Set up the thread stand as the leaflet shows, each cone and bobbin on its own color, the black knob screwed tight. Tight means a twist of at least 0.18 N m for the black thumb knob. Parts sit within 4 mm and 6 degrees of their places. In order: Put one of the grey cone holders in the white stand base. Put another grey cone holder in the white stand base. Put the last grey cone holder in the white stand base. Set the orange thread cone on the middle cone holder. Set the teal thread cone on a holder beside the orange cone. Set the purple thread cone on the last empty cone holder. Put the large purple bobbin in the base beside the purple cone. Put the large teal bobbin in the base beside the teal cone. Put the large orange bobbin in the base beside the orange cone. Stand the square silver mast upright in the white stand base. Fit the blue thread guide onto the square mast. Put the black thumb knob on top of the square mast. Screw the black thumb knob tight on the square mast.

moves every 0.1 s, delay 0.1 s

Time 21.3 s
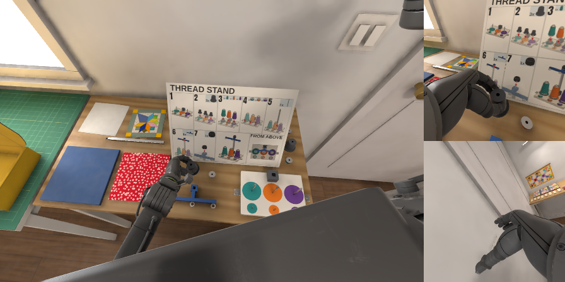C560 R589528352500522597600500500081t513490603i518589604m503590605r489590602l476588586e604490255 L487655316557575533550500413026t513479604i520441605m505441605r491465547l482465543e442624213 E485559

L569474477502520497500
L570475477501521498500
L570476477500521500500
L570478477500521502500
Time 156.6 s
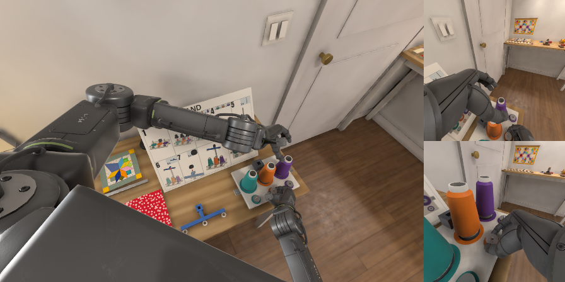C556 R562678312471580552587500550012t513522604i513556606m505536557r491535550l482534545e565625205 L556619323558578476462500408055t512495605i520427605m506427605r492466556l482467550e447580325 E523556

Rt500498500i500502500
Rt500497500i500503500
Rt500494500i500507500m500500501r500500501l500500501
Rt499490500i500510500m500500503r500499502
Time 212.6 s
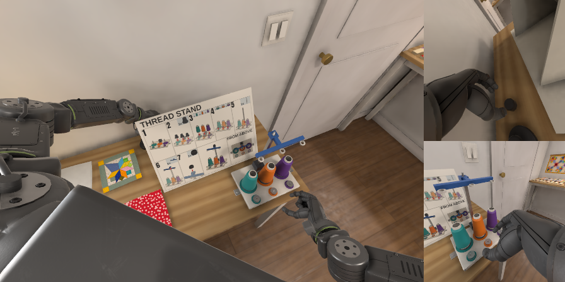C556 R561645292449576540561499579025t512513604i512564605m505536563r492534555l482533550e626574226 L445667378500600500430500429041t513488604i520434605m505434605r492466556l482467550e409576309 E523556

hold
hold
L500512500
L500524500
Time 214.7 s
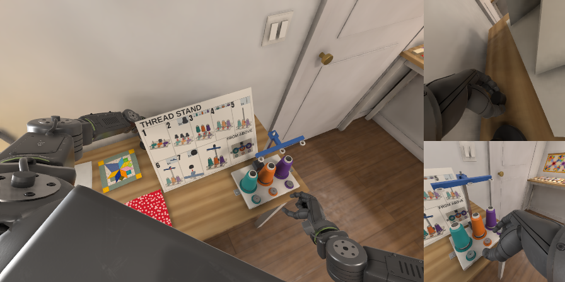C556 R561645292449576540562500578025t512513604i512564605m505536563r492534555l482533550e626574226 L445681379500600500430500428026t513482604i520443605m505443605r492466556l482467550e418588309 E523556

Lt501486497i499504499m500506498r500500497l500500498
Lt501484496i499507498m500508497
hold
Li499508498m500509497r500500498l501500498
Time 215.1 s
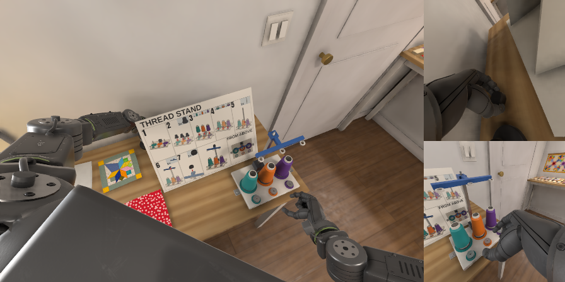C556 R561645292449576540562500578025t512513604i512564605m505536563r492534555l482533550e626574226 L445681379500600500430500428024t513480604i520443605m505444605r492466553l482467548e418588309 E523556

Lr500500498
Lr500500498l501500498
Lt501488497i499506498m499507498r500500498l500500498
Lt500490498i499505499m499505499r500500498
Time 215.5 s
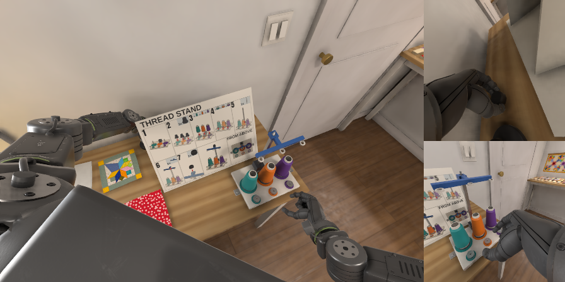C556 R561645292449576540562500578025t512513604i512564605m505536563r492534555l482533550e626574226 L445681379500600500430500428023t513480604i520444605m506444605r492467551l483467546e418589309 E523556

Lr500500498l500500498
L500498499r500499498
L500490499i500505499m500506498l500499499
L499481498
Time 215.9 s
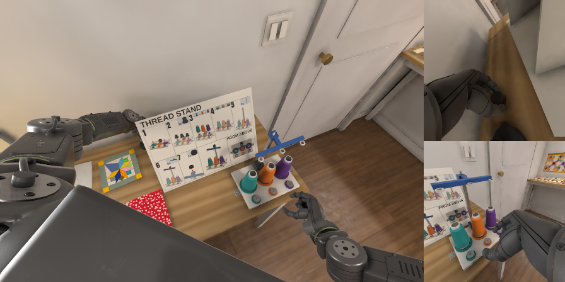C556 R561645292449576540562500578025t512513604i512564605m505536563r492534555l482533550e626574226 L445681379500600500430500428024t513480604i520443605m505444606r492466549l482467544e418588309 E523556

L497467495499503499500e478470502
L493456488498506498500r500499499l500499499
L487448478495511497500
L482445470493515496500t501487497i499506498m500507497
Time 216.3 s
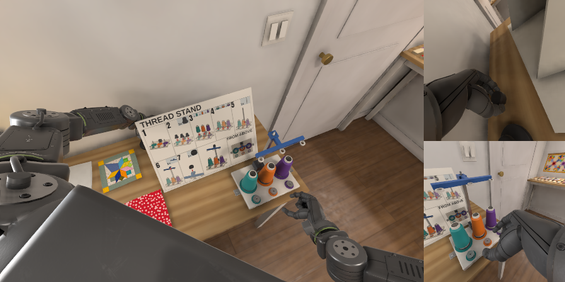C557 R561645292449576540562500578025t512513604i512564605m505536563r492534555l482533550e626574226 L444674378500600500429500430024t513480604i520444605m505444606r492466548l482465543e412581309 E523556

L486444469492516496500t501486497i499507498r499499499
L496444474493516497500t501485496m500508497
L512442485494515498500
L527439495496514499500
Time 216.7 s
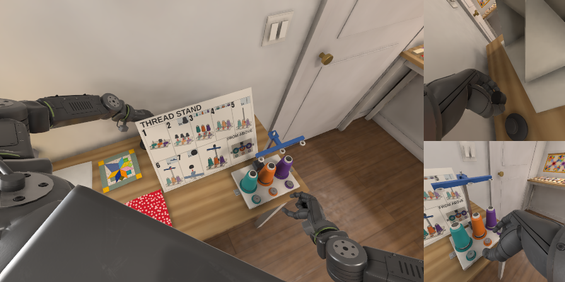C556 R562645292449576540562500578025t512513604i512564605m505536563r492534555l482533550e626574226 L440658370503600493419498441023t513480604i520444605m505445605r491464547l482465543e402569304 E523556

L539438504499512499500
R501500499 L547439510500510500500
L551442515502508501500e512487517
L554445517503507501500t501487497i499505499m500506498e517489521
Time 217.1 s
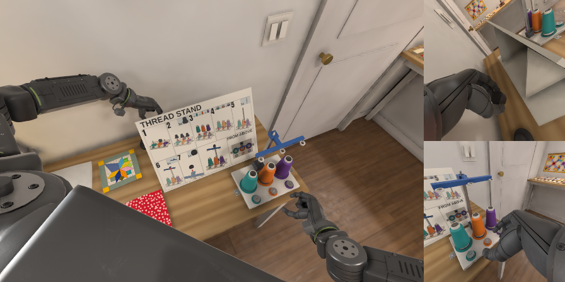C556 R562645292449576540562500578025t512513604i512564605m505536563r492534555l482533550e626574226 L451638370502599490412498453023t513480604i520444605m505445605r491464547l482465543e400562306 E523556

L556448518504506501500t501490498i499504499m500505498
L559450516504505501500
L562452512505505502500i499505499
L564455507506504502500
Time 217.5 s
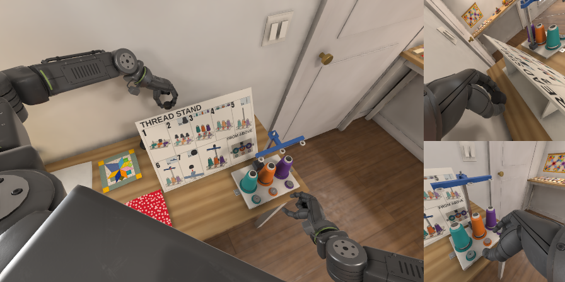C556 R562645292449576540562500578025t512513604i512564605m505536563r492534555l482533550e626574226 L468622376500600493409498459024t513480604i520443605m506444605r491464547l482465543e407559312 E523556

L567459500507504503500
L569464493507503503500e530490523
L571470484508503503500e531490522
L571475477509502502500e530489520
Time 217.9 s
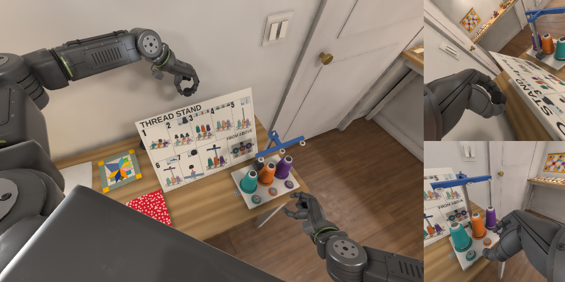C557 R561645292449576540562500578025t512513604i512564605m505536563r492534555l482533550e626574226 L488610376497600500407497463024t513480604i520444605m506444605r491464547l482465543e415557319 E523556

L571482469509502502500
L569487464510501502500
L567493458509500503500
L565497454510500503500
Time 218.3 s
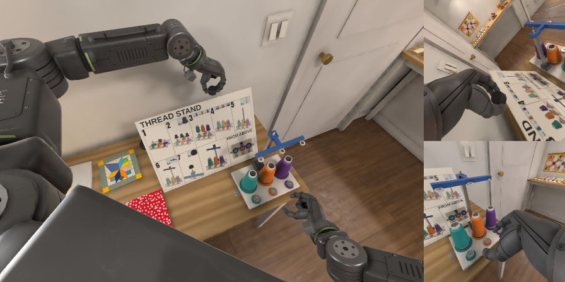C557 R561645292449576540562500578025t512513604i512564605m505536563r492534555l482533550e626574226 L507605370494600508407497464024t513480604i520444605m506444605r491464547l482465543e422554324 E523556

L564501451510500502500t500488498m499506498
L562504450510500502500t500486497i499506499m499507498e552503516
L562506449509499502500t500485496i499507498m499508497
L560508450509499502500
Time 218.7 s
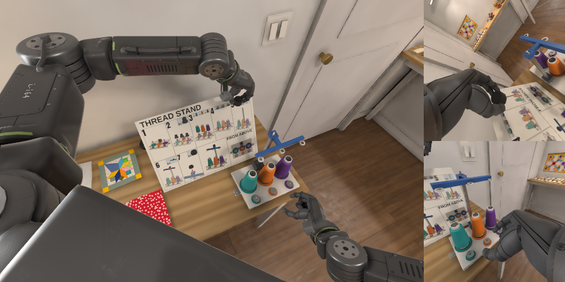C556 R561645292449576540562500578025t512513604i512564605m505536563r492534555l482533550e626574226 L526605356491598518407498464023t513480605i520443605m505444605r491464547l482465543e434555329 E523556

L557510451509499502500
L552512456508500502500
L541514464507500502500t500490498i500505499m501505498
L529515474505500501500t500489498
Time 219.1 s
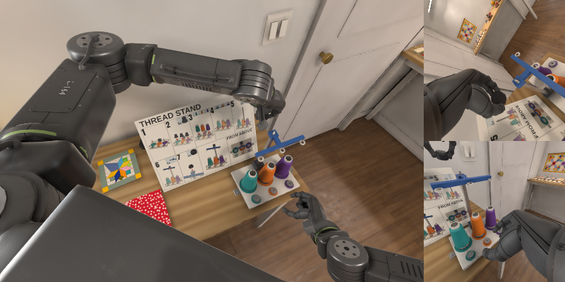C556 R561644292449576540562500578025t512513604i512564605m505536563r492534555l482533550e626574226 L544607343488596527407499463023t513480604i520444605m504445605r491464547l482465543e453557332 E523556

L517512483t500490498
L509508491502500500500
L503504495
hold
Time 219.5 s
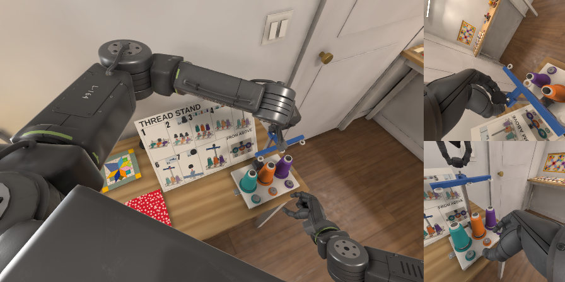C556 R561644292449576540562500578025t512513604i512564605m505536563r492534555l482533550e626574226 L552611336486594531407499463023t513480605i520444605m506444605r491464547l482465543e463560331 E523556

hold
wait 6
L498499500
L497499500
hold
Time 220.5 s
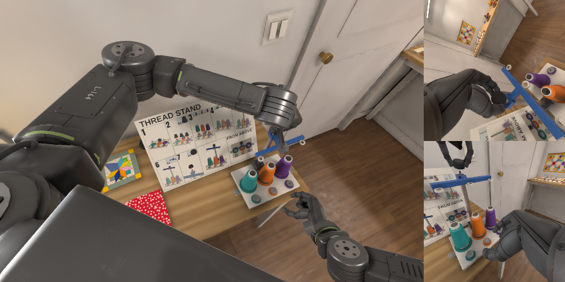C556 R561644292449576540562500578025t512513604i512564605m505536563r492534555l482533550e626574226 L552612336486594532407499463023t513480605i520444605m506444605r491464547l482465543e463561331 E523556

hold
hold
hold
L499502499
L499503500
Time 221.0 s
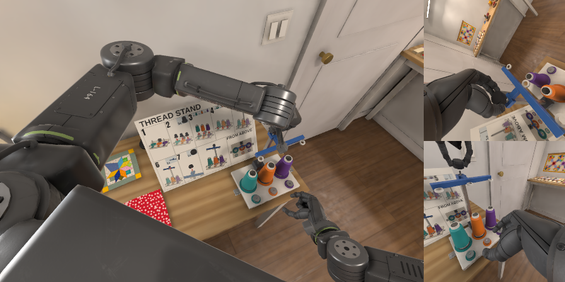C556 R561644292449576540562500578025t512513604i512564605m505536563r492534555l482533550e626574226 L552612336486594532407499463023t513480605i520444605m506444605r491464547l482465543e463561331 E523556

L499505500
L499505500
L499505500
L498504501
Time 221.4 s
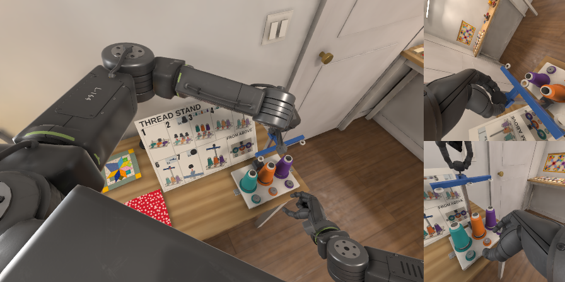C556 R561644292449576540562500578025t512513604i512564605m505536563r492534555l482533550e626574226 L552613336486594532407499463023t513480605i520444605m506444605r491464547l482465543e463561331 E523556

L496503505
L494501510e495497500
L493500513t501489498e492494501
L493500514499500499500e492494501
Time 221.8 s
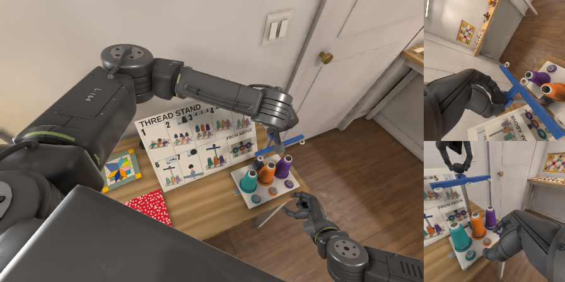C556 R561645292449576540562500578025t512513604i512564605m505536563r492534555l482533550e626574226 L551615338486594532407499463023t513480605i520444605m506444605r491464547l482465543e461562331 E523556

L493500512494500497500e487498501
L494499509488500495500
L496499507483500493500
L496500505481500492500
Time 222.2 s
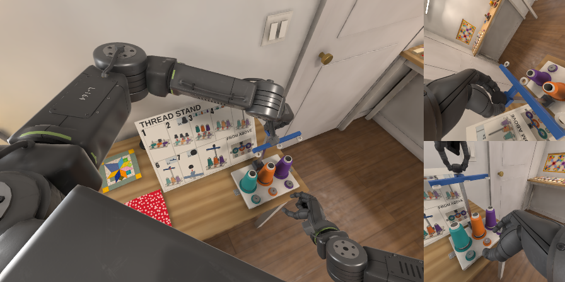C556 R561645292449576540562500578025t512513604i512564605m505536563r492534555l482533550e626574226 L549615342490597523407499463023t514480605i521444605m506444605r491464547l482465543e457561332 E523556

L497500503480500491500t501488497m499506498
L497500502481500491500t501486496i499506498m499507497
L499500499486500493500t501485496i498507498
L500500496t500488497i499506498m500506498
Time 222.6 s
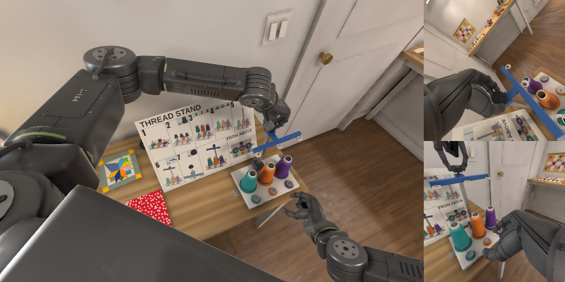C556 R561645292449576540562500578025t512513604i512564605m505536563r492534555l482533550e626574226 L549616342497600505407500463023t514480604i521443605m505445605r491464547l482465543e454563331 E523556

L502500493t500490498i499505499m500505499
L502500492
hold
hold
